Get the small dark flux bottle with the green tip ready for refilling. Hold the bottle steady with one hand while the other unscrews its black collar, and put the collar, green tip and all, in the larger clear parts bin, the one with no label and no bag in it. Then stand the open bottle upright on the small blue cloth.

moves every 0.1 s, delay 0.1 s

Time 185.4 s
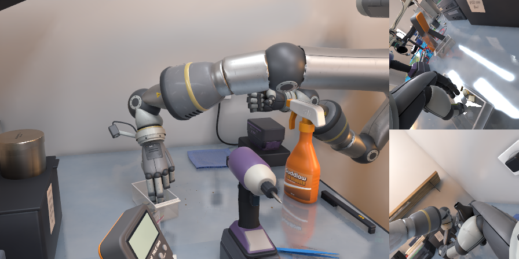C517 R537548478456497410411491544015t513503604i517532558m505530557r493527554l482527552e635600531 L480591434511599511478492597020t512477605i520445605m506443606r492466550l482465544e543522433

L500484500r500500502l500500503
L500472500500501500500l500500502
L501463500500503500500r500500502
L505463505499510500500r500500502l500500501
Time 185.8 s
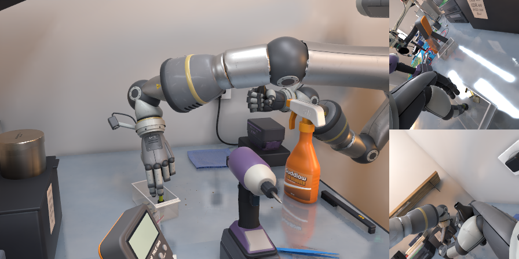C517 R537548478456497410411491544015t513504604i517532558m505530557r493527554l482527552e635600531 L479584434511599511478491597019t512477605i520445605m506444606r491466553l482467549e544518432

L511469510498521500500
L516472514498527500500
L518473516498528500500r500500501
L520473519498528501500
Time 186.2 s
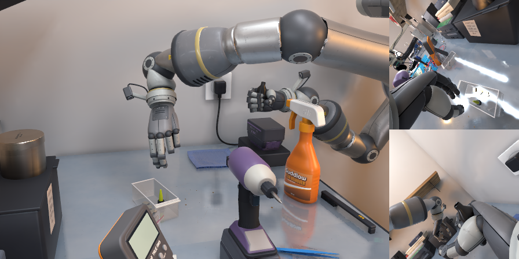C517 R537548478456497410411491544015t513504604i517532558m505530557r493527554l482527552e635600531 L484570437513599506506494600019t512477605i520445605m506444606r492466555l482467550e548505423

L523474521499528501500
L526474522499527501500
L527475523498527501500
L529475525498528501500
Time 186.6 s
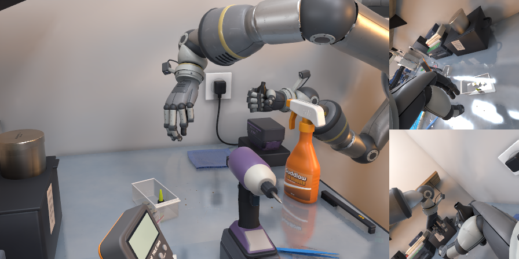C517 R537548478456497410411491544015t513503604i517532558m505530557r493527554l482527552e635600531 L494558446511599498547497588019t512477605i520445605m506444606r492466555l482467550e556496413

L531476527499528501500
L532477527499528501500e511495486
L532478527499528501500
L533479527500527501500
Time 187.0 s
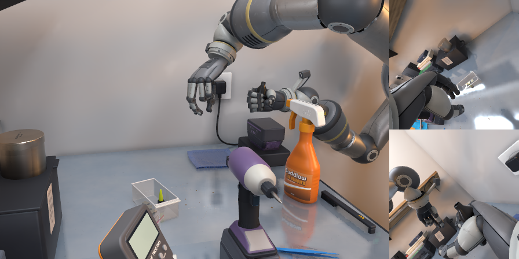C517 R537548478456497410411491544015t513504604i517532558m505530557r493527554l482527552e635600531 L507547458506599491580500560019t512477605i520445605m506444606r492466555l482467550e561492406

L533480528500527502500
L533482527500528502500
L533484526500528502500
L532486526500527502500
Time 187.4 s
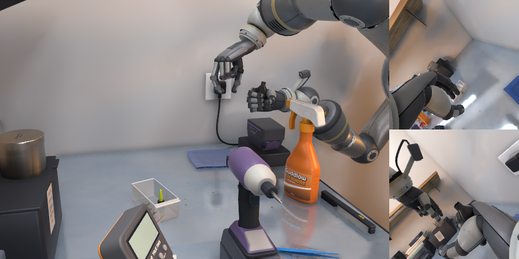C517 R537548478456497410411491544015t513504604i517532558m505530557r493527554l482527552e635600531 L521538470499599489598503521019t512477605i520445605m506444606r492466555l482467550e566489402

L531487525501527501500
L529490524501528501500
L527492522501528502500
L525495519502528502500e501511490
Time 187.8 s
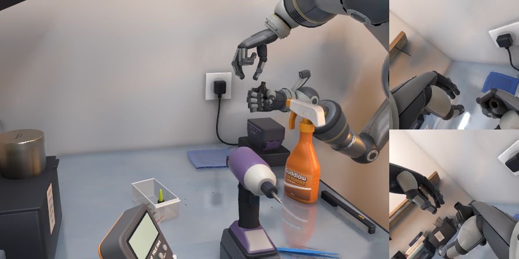C517 R537548478456497410411491544015t513504604i517532558m505530557r493527554l482527552e635600531 L535532481492599492597506478019t512477605i520445605m506444606r492466555l482467550e568488400

L522498517502528501500
L516505513501524501500
L510511509501518501500
L504515505501511500500
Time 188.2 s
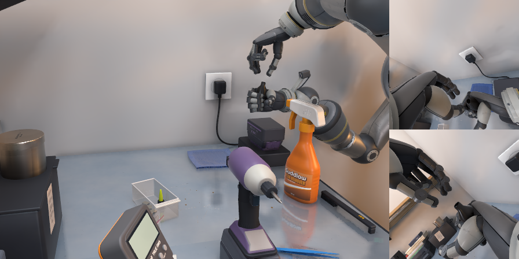C517 R537548478456497410411491544015t513504604i517532558m505530557r493527554l482527552e635600531 L544532489486599498580510441019t512477605i520445605m506444606r492466555l482467550e569492396

L500517501
L499512500
hold
hold
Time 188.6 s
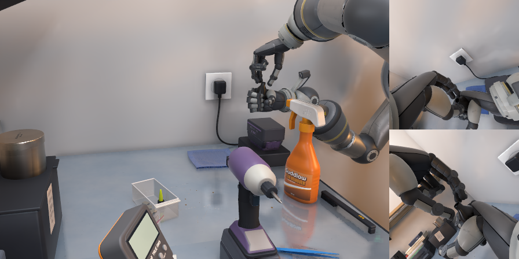C517 R537548478456497410411491544015t513504604i517532558m505530557r493527554l482527552e635600531 L545538491486599500574510434019t512477605i520445605m506444606r492466555l482467550e568496395

hold
L499501500t500498500i500501500m500502500
L499502500t500495500i500504500m500505500
L500501500t500494500i500505500m500506500
Lt500494500i500505500m500506500
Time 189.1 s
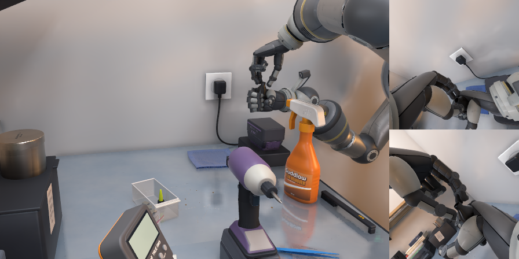C517 R537548478456497410411491544015t513504604i517532558m505530557r493527554l482527552e635600531 L545538491486599500574510434016t513475605i520446605m506446606r492466555l482467550e568497395

Lt500495500i500505500m500506500
Lt500495500i500505500m500507499
Lt500499500i500506500m500501499
Lt500496498i500502499m499504498
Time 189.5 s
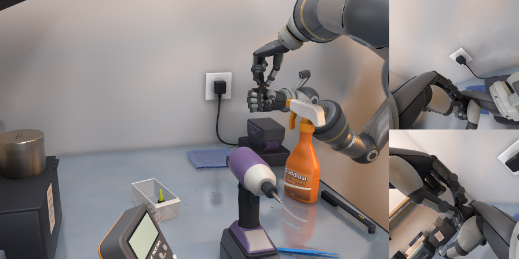C517 R537548478456497410411491545015t513504604i517532558m505530557r493527554l482527552e635600531 L545538491486599500574510434006t513470605i520452606m506451607r492466555l482467550e568496395

Lt501490496i499503498m499506497r500500499
Lt501487496i499503498m499507497r500500497l501500498
Ri500498504m500498506r500499506l502500506 Li499504498
Ri500499505m500502510r500502510l501503509 Lt501489497
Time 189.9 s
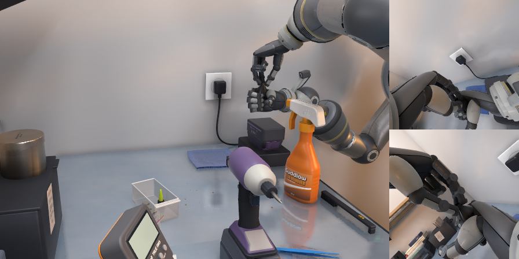C517 R537548478456497411411491545015t513503604i517532558m505530557r493527554l482527552e635600531 L545538491486599500574510434004t513469605i520453605m505452606r492466554l482467549e568496395

Ri501503509m500502510r499502510l500503509 Lm500507497r500500498l501500498
Ri501503510m500504511r498503510l499504509 Lr500500498
Ri501504510m500505511r498504510l499505509
Ri500505509m500506510r499505510l499506509 Lr500500498l500500498
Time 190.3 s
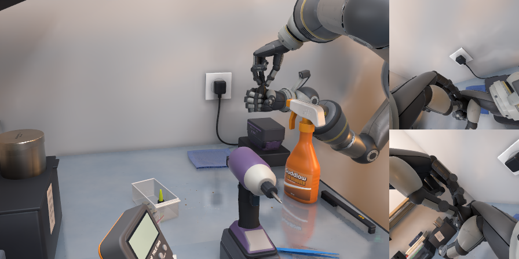C517 R537548478456496410411492544016t513504604i518533567m505531568r492529565l482529562e635600531 L545538490486599500574510434004t512469605i520453605m505452606r492466552l483467547e568497395

Ri500507509m499507510r500506510l500507508
Ri500507509m499508510r500507510l501508508
Ri501508508m499509509r499508509l501509507 Lt501489496r500499498l500499498
Ri500508507m500510509r499509509l500509506
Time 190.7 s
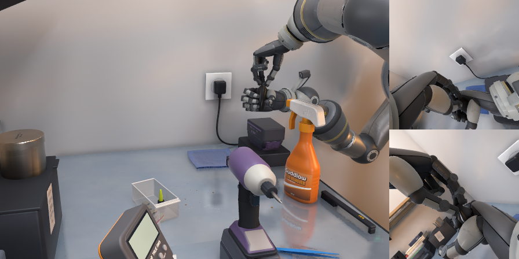C517 R537548478456497410411491544024t513503604i518539579m504539582r491535578l481536573e635600531 L545538491486599500574510434004t513469605i520453605m505452606r492466550l482467545e568496395

Ri500506506m500511508r499510508l500508505
Ri500504505m500510507r499511507l500506504
Ri500502504m500507506r500510506l501504504 Lr500499499l500499499
Ri500502504m500505505r500508505l501503503 L500499500
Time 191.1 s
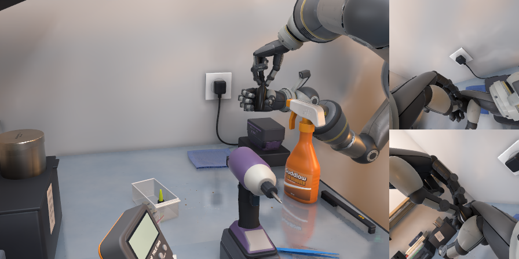C517 R537548478456497410411491545033t513504604i518547587m504552592r490547589l481546580e635600531 L545538491486599500574510434003t513468605i520452605m505452606r492465548l482466543e568496395

Ri500502504m500504504r500505504l500503503 L501494498
Ri500502504m500504504r500504504l500503503 L501487496
Ri500503504m499503504r500503504l500503503 L502480496
Ri500503504m499503504r500503504l500503503 L503473498
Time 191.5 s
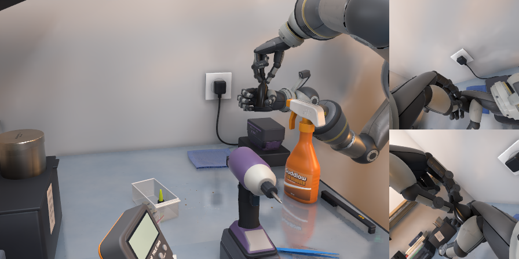C517 R537548478456497410411491544038t513504604i518550592m504558598r490556594l482550584e635600531 L545536490486599500574510434003t513468604i520452605m505452606r492464547l482465543e569496394

Ri500503504m500503504r500504503l500504502 L501465501500502499500
Ri500503503m500504503r500504503l500504502 L498461504500504498500e503488504
Ri500504503m500505503r500505503l499505502 L486467510501510497500
Ri500504503m500505502r500506503l498504502 L473478515500517496500
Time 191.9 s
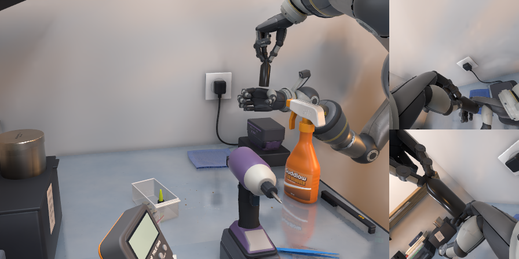C517 R537547478456497410411491545042t513504604i518554597m503562603r490560599l481555587e635600531 L546521490488599501572510432003t513468604i520452605m505453606r492464547l482465543e571492395

Ri499503503r500506502l498505502 L466498517500522496500t500490497i498506499
Ri499503503l498505502 L466518517500525496500
Ri500503503m500501500l499505501 L469531515499525497500t500489496i498507497
Ri500504502l499505501 L472537513499524499500t501487495m500507497
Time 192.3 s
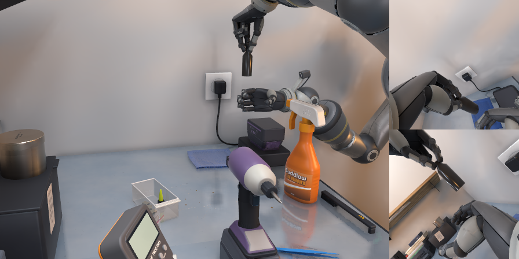C517 R537548478456497410411492545047t513504604i517558601m503567605r490567602l479561590e635600531 L533519497495600503548505413003t513468605i520452606m505453606r492464547l482465543e565492400

Ri500505502l499504501 L476540511499524499500t501486495i499507497
Ri500505502l499504501 L479542509499524499500
Ri500504502l499504501 L482543508499523500500
Ri500504501 L484545507499523500500m500508496
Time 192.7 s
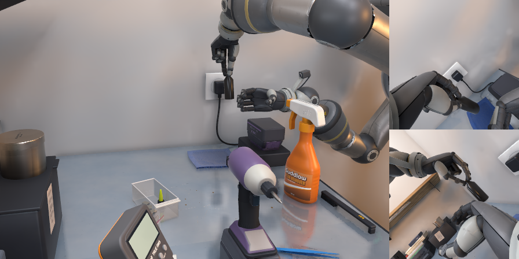C517 R537548478456497410411491545050t513504604i517564604m503567605r490568602l478567591e635600531 L522537502499600503514503401003t512468604i520453605m505452606r492464547l482465543e557499408

Ri500502501 L486545506499523500500
L488546505499523500500
L490546504500523501500
L492544503500522501500
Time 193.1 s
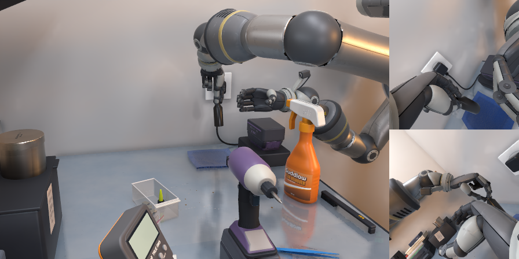C517 R537548478456497410411491545052t513504604i517568605m503567605r490568602l477570592e635600531 L515557505501600501479501402003t512468604i521453605m506452606r492464547l482465543e550508417

L494535502499517501500
L496524501499512500500
L499511500t502490497i498505498m499506497
L500503500
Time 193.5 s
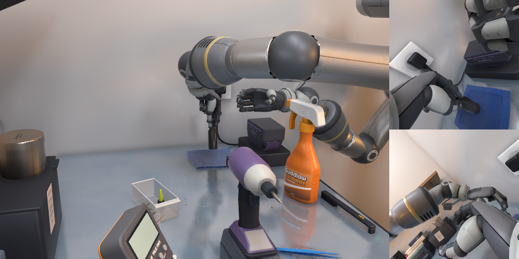C517 R537548478456497410411491545052t513504604i517568605m503567605r490568602l477570592e635600531 L513573506500600500454500411003t512468604i521453605m506452606r492464547l482465543e545516426

L500500500500500501500
hold
L500501499
L500505497503500502500
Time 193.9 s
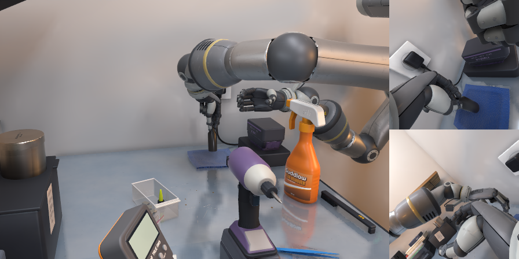C517 R537548478456497410411491544052t513504604i517568605m503567605r490568602l477570592e635600531 L513574506500600500453500412003t513469605i520452605m506453606r492464547l482465543e545516426

L500509496505500504500
L499510496505500503500
L499508498503500502500
L500506499
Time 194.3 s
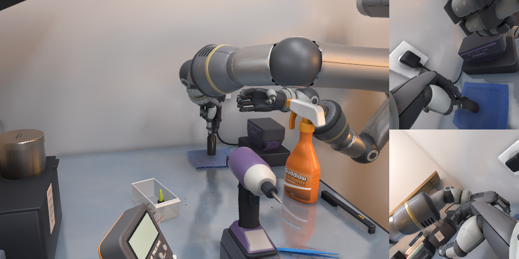C517 R537548478456497410411491544052t513504604i517568605m503567605r490568602l477570592e635600531 L512577505496600506452503412003t513469605i520452605m506453606r492464547l482465543e546518422

L500505499
hold
hold
hold
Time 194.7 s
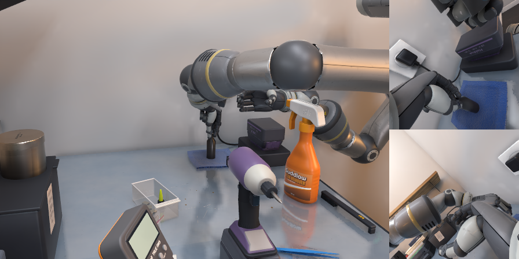C517 R537548478456497410411491544052t513504604i517568605m503567605r490568602l477570592e635600531 L512579504495600507452504412003t513469605i520452605m506453606r492464547l482465543e546519422

L500501500
hold
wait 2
Lt500495498i499503499m500502499
Lt500499500i500501500m500501500
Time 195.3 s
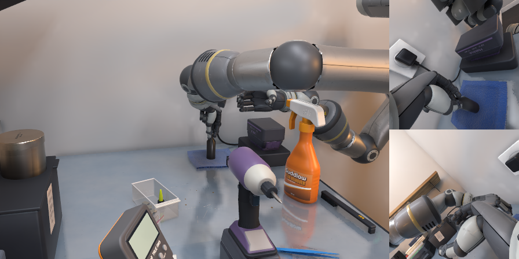C517 R537548478456497410411491544052t513504604i517568605m503567605r490568602l477570592e635600531 L512579504495600507452504412003t513469605i520452605m506453606r492464547l482465543e546520422

Lt500501500i500499500m500499500
hold
Lt500501500i500498500m500499500
Lm500499500
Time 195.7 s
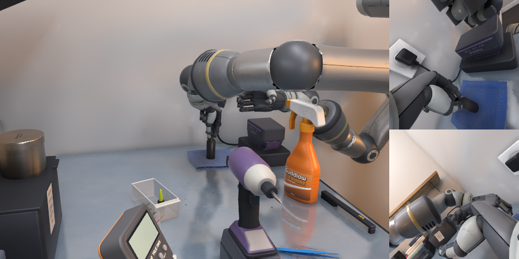C517 R537548478456497410411491544052t513504604i517568605m503567605r490568602l477570592e635600531 L512579504495600507452503412007t513471605i520451605m506451606r492464547l482465543e546520422

Lt500505500i500495500m500494500
Lt500508500i500491500m500490499r500501504l500501501
Lt500510499i500490500m500490499r500501503l500502504
Lt500507499i500493500r500502504l500501503
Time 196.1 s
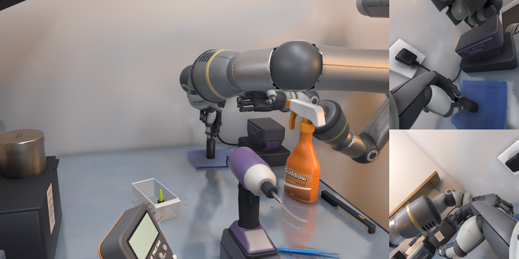C517 R537548478456497410411491544052t513504604i517568605m503567605r490568602l477570592e635600531 L512579504495600507452503412015t513475605i520447605m506446606r492465548l482465543e546520422

Li500498500r500501504l500501505
Lt500501500
L500496500r500500503l501501503
L500487500l501500501
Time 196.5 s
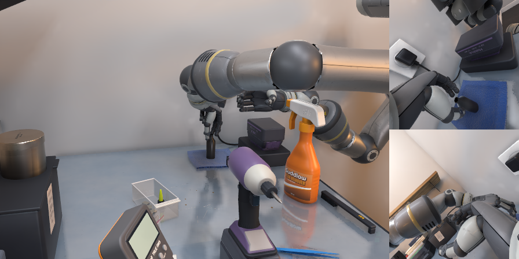C517 R537548478456497410411491544052t513504604i517568605m503567605r490568602l477570592e635600531 L512579504495600507452503412028t513481604i520440605m506440605r492466553l482467548e546520422

L500476500r500500502l501500501
L501467500l500500501
L500461500
L500459500e502488499
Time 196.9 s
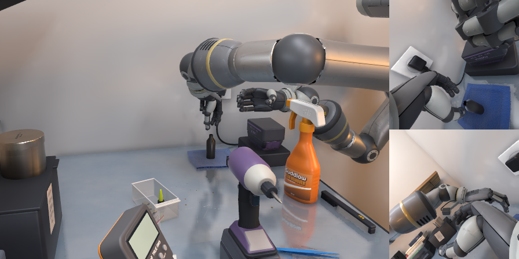C517 R537548478456497410411491544052t513504604i517568605m503567605r490568602l477570592e635600531 L512570504495600507452503412028t513481604i520441605m506440605r492466555l482467549e547516421

L500463501
L500472500
L500482500
L500493500
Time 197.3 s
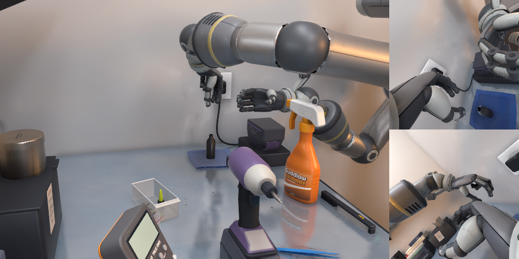C517 R537548478456497410411491544052t513504604i517568605m503567605r490568602l477570592e635600531 L512554504495600507453504412028t513481604i520441605m506440605r492466556l482467550e548510421

hold
hold
hold
hold
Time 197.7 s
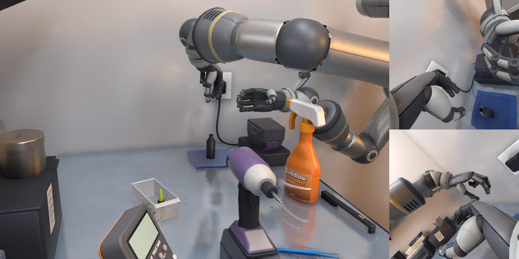C517 R537548478456497410411491544052t513504604i517568605m503567605r490568602l477570592e635600531 L512552504495600507453503412028t513481604i520441605m506440605r492466556l482467550e548510421

L500500500
hold
hold
hold
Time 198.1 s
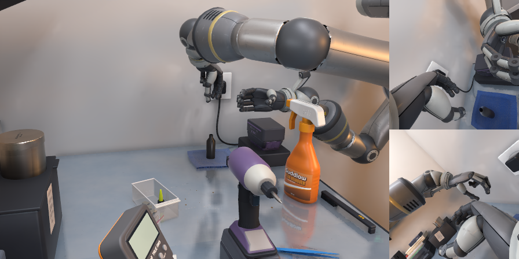C517 R537548478456497410411491544052t513504604i517568605m503567605r490568602l477570592e635600531 L512552504495600507452504412028t513481604i520441605m506440605r492466556l482467550e548510421

hold
hold
hold
hold
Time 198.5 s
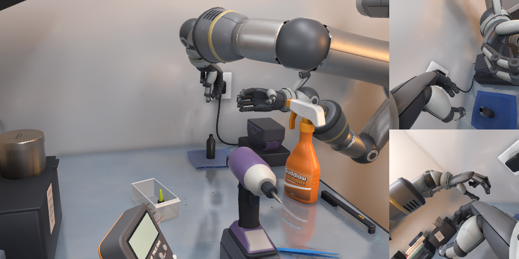C517 R537548478456497410411491544052t513504604i517568605m503567605r490568602l477570592e635600531 L512552504495600507452504412028t513481604i520441605m506440605r492466556l482467550e548510421

done
